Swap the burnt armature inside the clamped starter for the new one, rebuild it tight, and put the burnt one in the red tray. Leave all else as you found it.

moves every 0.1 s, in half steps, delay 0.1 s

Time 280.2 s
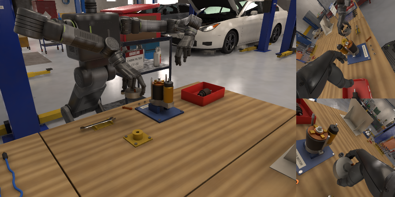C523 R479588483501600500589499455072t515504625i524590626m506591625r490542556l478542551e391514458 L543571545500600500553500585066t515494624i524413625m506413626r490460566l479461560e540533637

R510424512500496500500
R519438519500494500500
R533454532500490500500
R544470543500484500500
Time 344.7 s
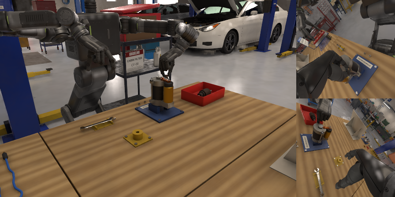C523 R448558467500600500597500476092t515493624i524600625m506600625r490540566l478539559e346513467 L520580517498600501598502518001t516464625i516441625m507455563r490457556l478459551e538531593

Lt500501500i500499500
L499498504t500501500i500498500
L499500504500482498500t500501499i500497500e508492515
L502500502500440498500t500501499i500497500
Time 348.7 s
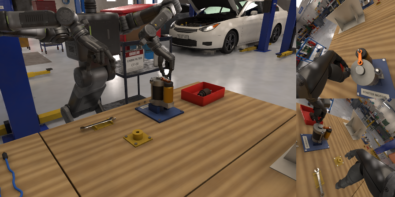C523 R448558467500600500597500476092t515493624i524600625m506600625r490540566l478539559e346513467 L519580517501600499412501547001t515465624i516442625m507456568r490459560l479460554e533501593

L499498504500598500500e518506580
L499500504500590502500m500500497r500499498l500499498
L502500502500580502500
L502500502500568502500
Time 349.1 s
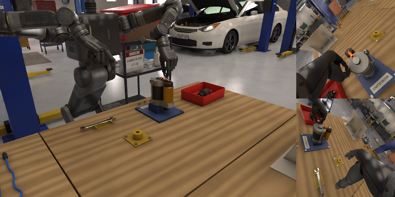C523 R448558467500600500597500476092t515493624i524600625m506600625r490540566l478539559e346513467 L519581517500600499464501593001t515464624i516441625m507456565r490458557l478459552e537502609

L502500502500558502500
L502500502500556500500e510530512
L502500502500560500500e520570515
L500498502498564500500e521592509
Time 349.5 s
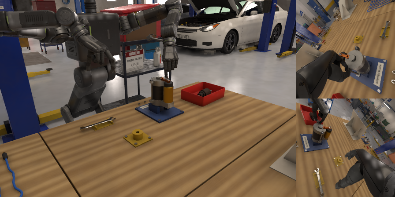C523 R448558467500600500597500476092t515493624i524600625m506600625r490540566l478539559e346513467 L519580517499600499509501600001t515465624i516441625m507456564r490458557l478459551e538505613

L500498502498568500500e514598498
L500498502498554500500e508572489
hold
L500498502500508500500
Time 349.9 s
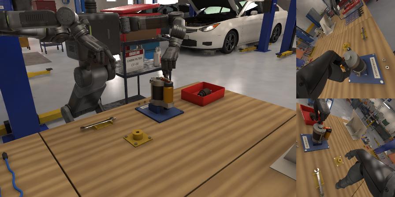C523 R448558467500600500597500476092t515493624i524600625m506600625r490540566l478539559e346513467 L519580517498600499550502587001t516465624i516441625m507456564r490458557l478459551e542522614

hold
hold
hold
L500498502500528500500
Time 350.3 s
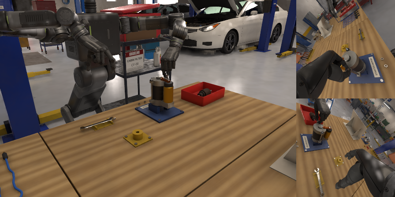C523 R448558467500600500597500476092t515493624i524600625m506600625r490540566l478539559e346513467 L519580517498600499553502585001t516465624i516441625m507456564r490458557l478459551e542523613

L500500502500558500500
L500500502500572500500
L500500502500568500500
L500498502500542500500t499487496m500499499r499499499
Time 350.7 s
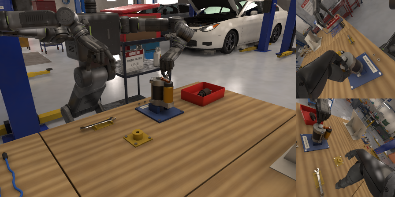C523 R448558467500600500597500476092t515493624i524600625m506600625r490540566l478539559e346513467 L519581517498600500581502558001t517465624i516441625m507456564r490458557l478459551e541528607

L499498504500518500500
hold
Lt497487496
L500498502
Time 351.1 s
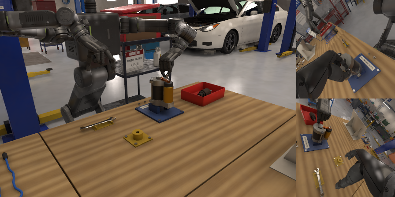C523 R448558467500600500597500476092t515493624i524600625m506600625r490540566l478539559e346513467 L519580517498600500588502547002t516465624i516441625m507455563r489457556l478459551e540529602

L500498502500504500500
L500500502500528500500e494496473
L500500502500556500500
L500500500500570498500
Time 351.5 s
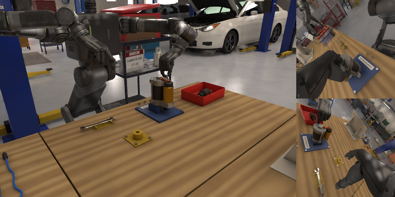C523 R448558467500600500597500476092t515493624i524600625m506600625r490540566l478539559e346513467 L519581517498600501594502535002t516465624i516441625m507455563r489457556l478459551e540529600

L500500498498566500500
L500498498500542500500
L500498498500516500500
Lt495488495
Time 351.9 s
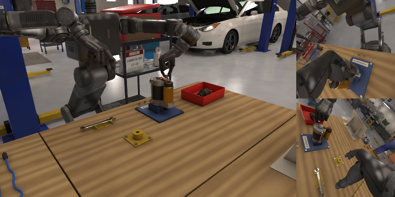C523 R448558467500600500597500476092t515493624i524600625m506600625r490540566l478539559e346513467 L519581518498600501600502498001t518464624i516442625m507455563r489457556l478459551e536530588

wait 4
Lt496490496i502511496
Lt498496499i501504499
Lt500501500i500499500
L500494498t500501500i500499500
L500474500t499502500i499498500
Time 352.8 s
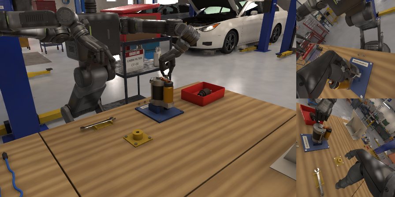C523 R448558467500600500597500476092t515493624i524600625m506600625r490540566l478539559e346513467 L519581518498600501600502497002t518465624i516441625m507455563r489457556l478459551e536530588

L498452502500498500500t499502500i499498500e501472506
L486458512500490500500t499504500i499496500m500500501r500500501l500500501
L474482522500480500500t499504500m500502504r501503503
L460510532498468498500t499503500i500497500m500503506r500502506l501502505
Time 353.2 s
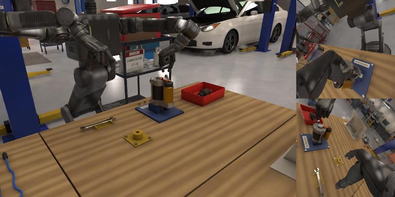C523 R448559467500600500597500476092t515493624i524600625m506600625r490540566l478539559e346514467 L518574518498600501600502500007t517468624i515438625m507455563r489457556l478459551e536526589

L449532542498456498500t498502500i500498500m500501505r500501504l501501503
L433548552498446500500m500500503r500500503l501503504e519510596
L422556558500438500500m500500502r500500502l501502503
L422566558500434500500m500500502r500500502
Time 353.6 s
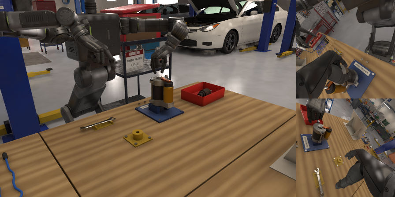C523 R448558467500600500597500476092t515493624i524600625m506600625r490540566l478539559e346514467 L508580526500600500596500529011t516472624i515435626m507457569r490459561l479460555e541528605

L429578554498432500500m500500502r500500502
L445586540498438500500m499500502r500500502l500499501
L463590527498448502500m499500502r500500502
L482594513500454502500m500500502r500500502l500499501e499532508
